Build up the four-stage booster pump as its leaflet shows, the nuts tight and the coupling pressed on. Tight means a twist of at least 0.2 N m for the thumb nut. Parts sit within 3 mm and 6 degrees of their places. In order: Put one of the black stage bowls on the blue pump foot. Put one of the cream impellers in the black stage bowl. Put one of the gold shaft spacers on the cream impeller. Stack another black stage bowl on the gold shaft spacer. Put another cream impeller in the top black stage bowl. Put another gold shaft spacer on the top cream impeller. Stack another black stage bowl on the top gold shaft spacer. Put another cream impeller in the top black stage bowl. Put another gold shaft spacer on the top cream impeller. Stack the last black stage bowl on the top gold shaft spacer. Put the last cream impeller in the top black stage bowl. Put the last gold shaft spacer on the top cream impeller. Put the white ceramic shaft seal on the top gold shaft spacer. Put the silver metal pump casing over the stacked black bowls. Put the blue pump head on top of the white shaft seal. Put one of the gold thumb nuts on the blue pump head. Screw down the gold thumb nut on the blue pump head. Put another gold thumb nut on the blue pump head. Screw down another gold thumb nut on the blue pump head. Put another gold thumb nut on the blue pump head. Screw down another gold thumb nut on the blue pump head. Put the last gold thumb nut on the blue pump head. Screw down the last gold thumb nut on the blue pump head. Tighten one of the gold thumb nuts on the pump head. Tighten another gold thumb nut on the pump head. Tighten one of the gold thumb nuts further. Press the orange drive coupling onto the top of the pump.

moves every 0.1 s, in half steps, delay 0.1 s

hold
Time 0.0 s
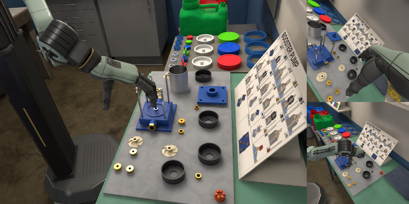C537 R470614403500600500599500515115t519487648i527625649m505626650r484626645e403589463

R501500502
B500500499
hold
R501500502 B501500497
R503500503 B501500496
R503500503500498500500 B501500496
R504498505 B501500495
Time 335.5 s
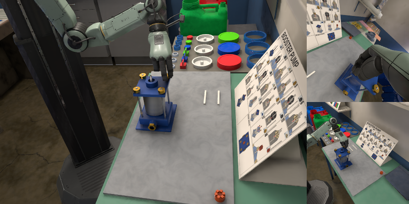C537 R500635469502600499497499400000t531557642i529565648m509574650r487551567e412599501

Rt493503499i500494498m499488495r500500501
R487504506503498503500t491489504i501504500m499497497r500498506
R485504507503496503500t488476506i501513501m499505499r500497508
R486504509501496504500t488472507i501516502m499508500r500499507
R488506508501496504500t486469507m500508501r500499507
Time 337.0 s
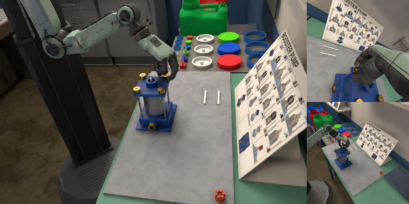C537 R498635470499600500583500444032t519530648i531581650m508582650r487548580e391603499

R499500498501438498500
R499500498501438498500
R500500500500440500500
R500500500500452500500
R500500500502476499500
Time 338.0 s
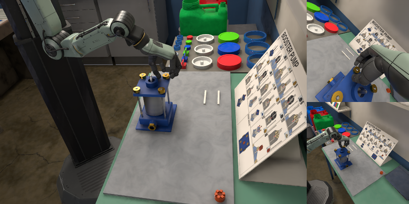C537 R498635470500600500600500504031t519531649i531580650m508582650r487548580e392603496

R500500500500508500500t500510500i500494500
R500500500500528500500t500504500i500494500m500495500
R498500501500552500500t501503499i499496499m500497499
R498500501500560500500t503516495i498491497m500492497r500501497
R500502500498560501500t504527490i497486495m499487494r500500496
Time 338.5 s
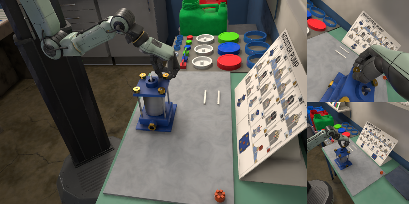C537 R498635470500600501597500476019t518537649i531574651m508576651r487548580e390603498

R500502500498560501500t506531488i497484494m499484492
R499500498500562500500t507532488i497484494m499482492r500500497
R499500496501564502500t509531488m499481491r500500497
R497500497499566502500m498480491r500500497
R494500495499570502500t511530488i498489496r500501497
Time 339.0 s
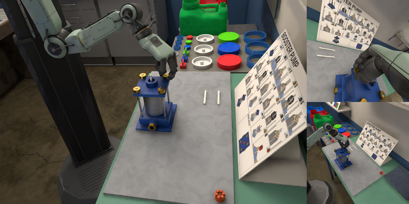C537 R499636471501600500567500426014t513539648i531569649m510577650r487549574e392603499

R494500495501574502500t514528490i498491497r500501497
R497500497501580502500
R495500497501584502500t518525491i497492497m498481492r500501497
R493498496501560504500t520524492i497494497m498483493r500501497
R491498497501526504500t522522493i497496498m499484494
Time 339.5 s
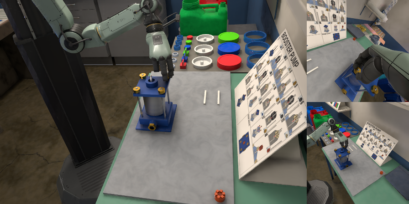C537 R500636471502600500503500400012t508541646i532566648m508577651r487550569e408600501

Rt522522493r500501499
R487498498t508522492m499480491
Rt494513495i499495498m499485494
Rt495505499i499498499m500494498
Rt499498500i500501500m500501500r500499500
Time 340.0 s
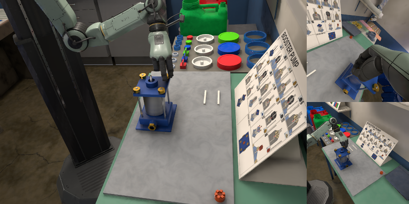C537 R500635470501600500497500400003t530549646i530565648m508577650r487551568e412599501

Rt499498500m500501500
R485500500501502502500t499498500i500501500
Rt499498501i500501500m500500499
Rt499497501i499502500m500501500
Rt497492501i500507500m500505500r500500502
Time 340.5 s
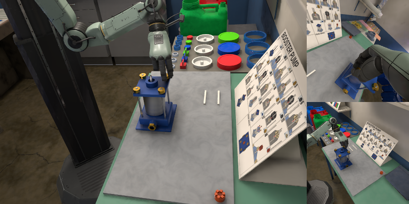C537 R500635470501600499496500400010t530545646i531569649m508580651r487550568e412599501

Rt491486501i500512500m500506499r500499506
Rt488484501i499513500m500503499r500498507
Rt488486501i499510501m500499499r500499507
Rt496496501i500502501m500498500r500499506
Rt500502501r500500504
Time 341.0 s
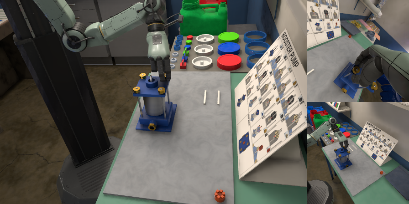C537 R498635470501600500496500400039t518526648i530585649m508584650r487549576e412599501

hold
Rr500500501
R498486499
R498468499
R491456492500490500500
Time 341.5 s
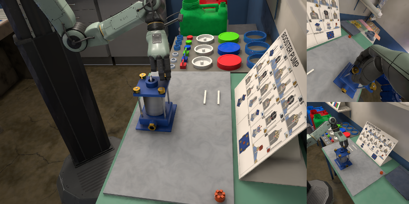C537 R498633470500600500496500400034t519530649i531583650m508583650r487548579e412599501

R479452486501478502500
R461462476500470500500
R448478468500466500500
R441490464500466500500
R440498462500466500500
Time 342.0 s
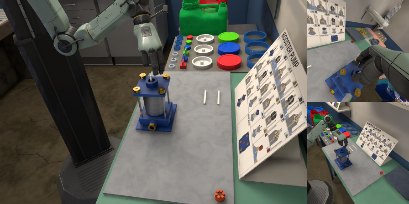C537 R491624465500600500518500402034t519530649i531583650m508583650r487548580e402602499

R443502465500464500500
R448502468498464501500
R453504470498466501500
R461504474500466500500
R469506480500466500500
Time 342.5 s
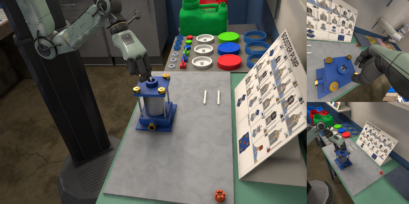C537 R474624455499600500553501415034t519530649i531583650m508583650r487548580e382604500

R476512484499466498500
R484516490499472498500
R493514496499480498500
R498510499500488500500
hold
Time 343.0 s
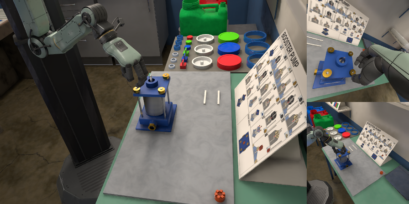C537 R470627452500600500574500432034t519530649i531583650m508583650r487548580e374603504

hold
hold
R498500501
hold
R500500500
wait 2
R500512500
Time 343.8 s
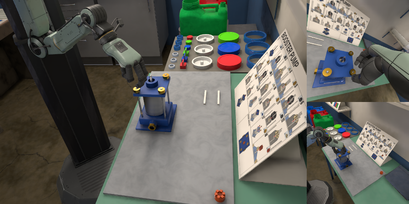C537 R470627452500600500574500433034t519530649i531583650m508583650r487548580e373603505

R500524500
R500530500
R500528500
R500522500
R500516500
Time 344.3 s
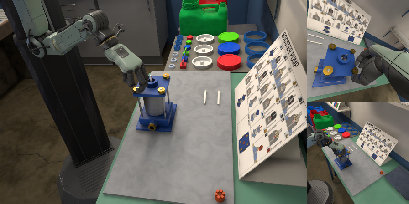C537 R470633452500600500574500433034t519530649i531583650m508583650r487548580e372603505

hold
hold
hold
R500500500500502500500t500504500i500497500m500497500
R500500500500504500500t500507500i500494500m500493500
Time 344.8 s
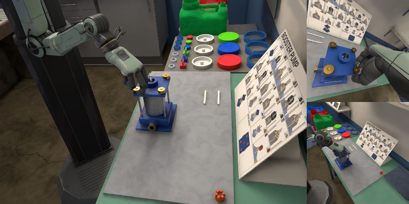C537 R470635452500600500574500433034t519530649i531583650m508583650r487548580e371603506

R500500500500504500500t500510500i500491500m500490500
R500500500500508500500t500505500m500495500
R500500500500528500500t500504500i500495500m500500499
R501500502500548500500t501506498i499498499m500496498
R502500501498558501500t502518494i498493497m499490496r500501497
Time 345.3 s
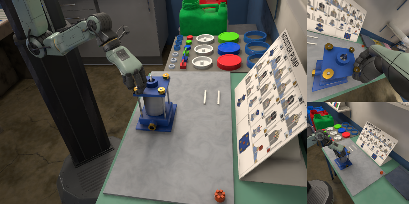C537 R470635452500600501565500424019t519537649i531575650m508576650r487548580e371603505

R502500499499564502500t504529489i497487495m499484494r500500496
R502500499501570502500t505532488i498485495m499484494
R502500499500574500500r500500497
R502500499500572500500t505531488r500500497
R502498499501544502500i497486495r500500497
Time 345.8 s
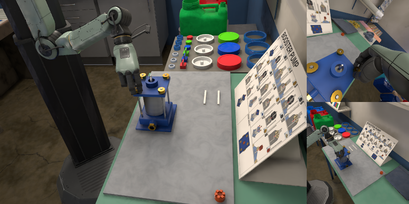C537 R470636452501600500500500400014t519540648i532573649m508574650r487549575e383604500

Rt504529488r500501497
R499500498501502502500i497487496m500486494r500501497
Rt505528489r500501497
hold
Rt504521493i498490497m499490496
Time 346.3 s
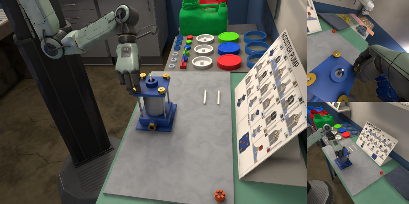C537 R470636452500600499487499401015t518540648i531573650m508574650r487550570e389603499

R500500500502498499500t501507498i499497499m500496499
R500500500502496499500t499500500i500501500m500501500r500500501
R500500500500496500500t500499500
R500500500500496500500i500501500m500501500
R500500500500496500500t500500499i500501500m500501500
R500500500500490500500t500498500i500503500m500503500
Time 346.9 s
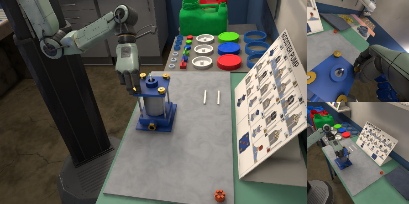C537 R470635452500600500491500400019t518537649i531575650m508576650r487550570e388603499

R500500500500464500500t500493500i500507500m500507500r500499503
R498500501500436500500t501493500m500507499r500499506
R496500499500428500500t501496500i499503500m500504500r500499507
R496500499499430498500m501500500r500500505
R500500500501434498500m500498500r500500503
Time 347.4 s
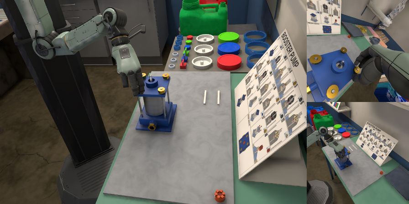C537 R470636452499600500531500405033t519530648i531582650m508583650r487549576e378604501

R500500500501440498500r500500502
R500498500499446498500
R500498500499468498500
R499500498499490498500
hold
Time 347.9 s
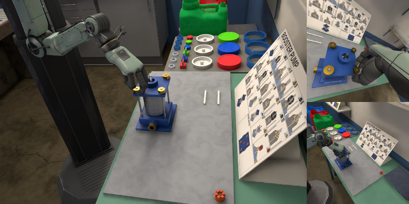C537 R470635452500600500574500432032t519531648i530582650m508582650r487548579e371603506

R500500500
Rt500501500i500499500m500499500
R500500500500502500500t500505500i500495500m500495500
R500500500500504500500t500508500i500492500m500492500
R500500500500504500500i500496500m500497500
R500500500500508500500t501507498i500497499m500497499r500500499
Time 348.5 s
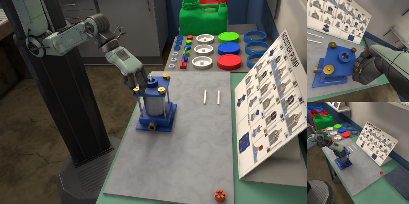C537 R470635452500600500573500432026t519533649i530579650m508579650r487548579e371603506

R501500502500528500500t502515495i499494497m500493496r500500497
R501500502500548500500t502520493i499491497m499490496r500500496
R502500499500560500500t503521493i498489497m499490496
R502498499500566500500t505523491i498488496m499488495r500500497
R502498499501568502500t506526490i498487496m500488495r500500497
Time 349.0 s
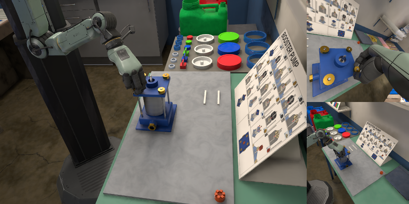C537 R470636452500600500547500412016t517540647i531574649m508575649r487549576e374603503

R501498498501574502500r500500497
R499498498501572502500t508526490r500501497
R500498500501546502500i497489496r500501497
hold
R498498499501504502500t513526490m499486494r500501497
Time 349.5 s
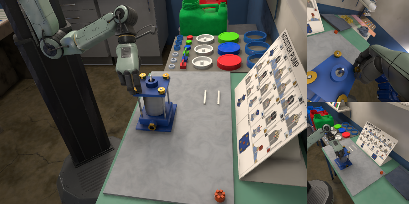C537 R471636452501600500489500401015t513540647i532573649m508576649r487549571e388603499

hold
Rt511520493i498492497m499489495
R498498499500498500500t503507498i499497499m500496499r500500501
R498498499500496500500t499500500i500501500m500501500r500499502
Rt500499500
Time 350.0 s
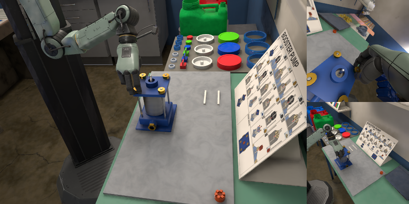C537 R471636452500600500489500401016t513539647i531573649m508576649r487550568e389603499

R496500501500498500500i500501500m500501500
R498500501500496500500m500501500
R500500500500490500500t500498500i500502500m500503500
R500500500500464500500t502493500i499505500m500505500r500500503
R498500501502436499500t505492501i499507500r500499506
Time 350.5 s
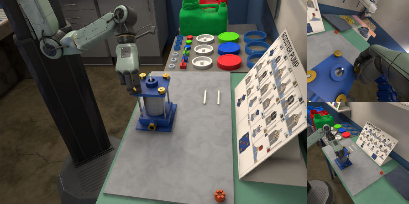C537 R470636452500600500494500400021t513537647i532576649m508578649r487549570e387604499

R496500499502428499500t505495501i499504500m500501500r500499507
R498498499499430498500t504499501r500499506
R500498500499434498500i500500501
R500500500499440498500m500500501r500500502
R500500500499446498500t501500500
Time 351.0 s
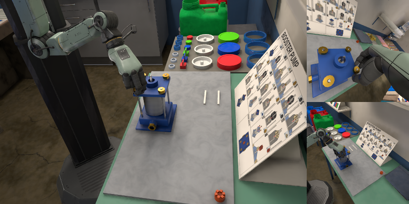C537 R470635452499600500549501413032t518530648i531582649m508581649r487548578e373603504

R500498500499468498500
R500498500499490498500
hold
hold
Rt500501501i500497500m500497500
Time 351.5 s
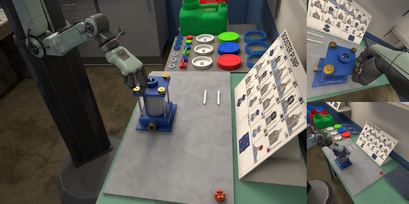C537 R470635452500600500574500433032t519531648i531582650m508581650r487548579e371603506

R500500500500504500500t500505500i500494499m500494499
R500500500500506500500t500508500i500494500m500494500
R500500500500508500500t500506500i500495500m500495500
R500500500500528500500t500504500i500495500m500498500
R500502500500548500500t501505499i500497499m500497499
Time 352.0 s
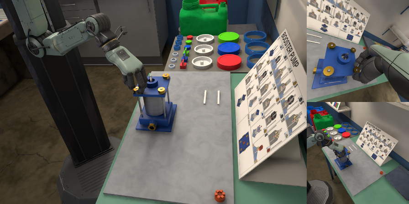C537 R470635452500600500569500427020t519536649i531576650m508576650r487548579e371603506

R500502500500558500500t502518494i498492497m499491496r500501497
R500500500500564500500t504529489i498487495m499485493r500500496
R502500501501568502500t505531487i498486495m499483492
R502500499501574502500t506530488i497485495m499482492r500500497
R501498498501572502500t509529488r500500497
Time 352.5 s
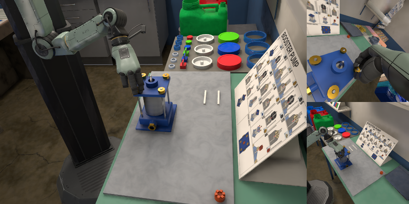C537 R470636452500600500522500403014t516540648i532573649m508575650r487548576e379604501

R499498498501546502500t512529489r500500497
Rt515529489i497489496r500501497
Rt516528489i497490496r500501497
Rt517527490i497491497m500483493r500501497
Rt513520494i498493498m500487495
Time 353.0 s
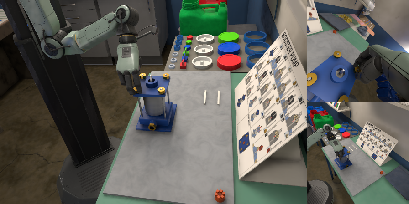C537 R471636452500600500488500401013t512541647i531570649m508575650r487549571e389603499

Rt504507498i499497499m500495498r500500501
Rt498500500i500499500m499500500
Rt499500500i500500499
Rt500499500i500501500m499500500
Rm500501499
Rt500498499i499503499m500503499
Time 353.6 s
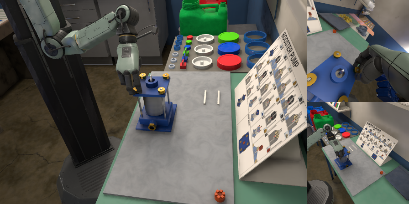C537 R471636452500600500488500401017t511538648i532572649m507577650r487550571e389603499

Rt503493500i499507500m500507500r500499503
R498500501500500500500t505492501i499510500m500506500r500499506
Rt506494501i499509501m501503500r500499506
Rt505497501i499504501m501500500r500500505
hold
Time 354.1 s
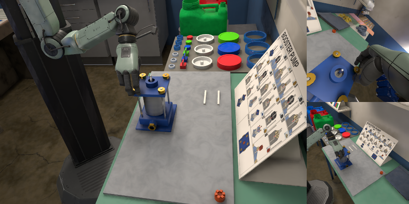C537 R470635452500600500487500401034t517530648i531584650m508583650r487548577e389603499

R500496500i500498500r500500502
R502480501t501500500i500499500
R507466504500498500500
R521464513500486500500
R536472522500474500500
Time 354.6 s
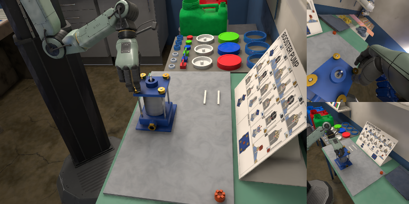C537 R471630453500600500490500401034t519529648i531583650m508583650r487548580e391603499

R547484531500468500500
R552496534500464500500
R552500534502462499500
R550500533502462499500
R547500530502464499500
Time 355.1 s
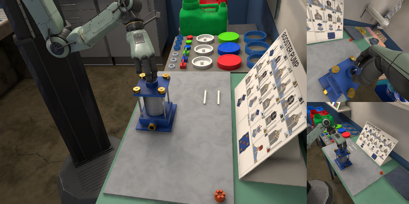C537 R485627461499600500523500403034t519529648i531583650m508583650r487548580e395603499

R542500527501464498500
R537500524499464498500
R529500520500464500500
R524500516502462499500
R518500511501462498500
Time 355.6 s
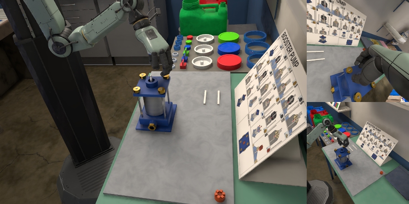C537 R495627468499600500555500417034t519529648i531583650m508583650r487548580e396603499

R513500509501464498500
R508500506501468498500
R503500503499480498500
hold
hold
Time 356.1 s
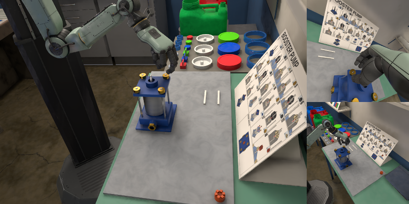C537 R498627470500600499576500434034t519529648i531583650m508583650r487548580e394603499

R499500498502500499500
hold
R500500500
hold
hold
hold
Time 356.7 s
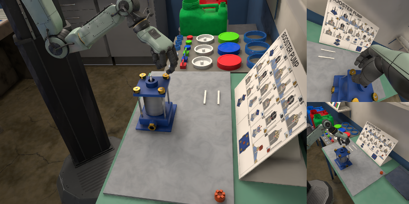C537 R498628470500600500576500435034t519529648i531583650m508583650r487548580e394603499

R500512500
R499526498
R498528499
R500526500
R500522500
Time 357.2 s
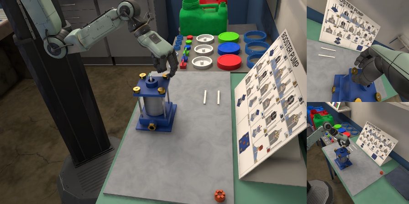C537 R498633470500600500576500434034t519529648i531583650m508583650r487548580e392603499

R500516500
R500508500
hold
hold
R500500500500502500500t500501500i500498500m500498500
R500500500500504500500t500505500i500494500m500495500
